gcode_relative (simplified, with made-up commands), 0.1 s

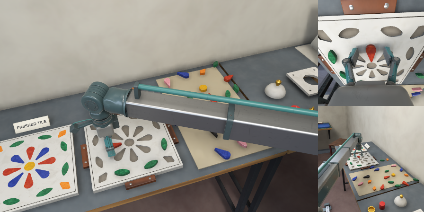R 672 694 31, 0 0 -100, 99 -17 0, 68. Base. Camera 69 776 780, 65 -30 -70, -46 -89 -4

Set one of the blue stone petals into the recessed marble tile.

G91 G1 X0.0 Y0.0 Z4.9 A0.0 B0.0 C0.0 S68.9
